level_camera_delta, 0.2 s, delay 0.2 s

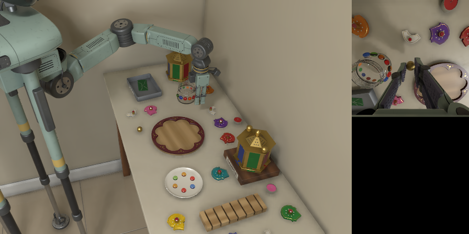R 115 913 1169, 1 100 0, 24 0 -97, 19. Base. Camera 1775, 1 66 75, 100 -2 0

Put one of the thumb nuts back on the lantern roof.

R481435565500427501491 B500500500
